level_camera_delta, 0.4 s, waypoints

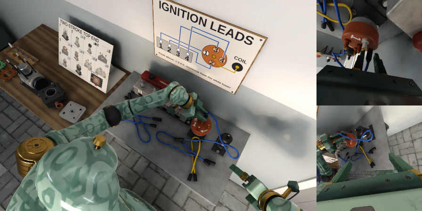R 295 738 130, -16 77 62, 67 55 -51, 110. L 206 824 426, 69 70 -16, 22 0 98, 27. Base. Camera 948, -1 86 51, 100 1 0

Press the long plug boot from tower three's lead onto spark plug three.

R500500500 L458467497499504518505 B500500500
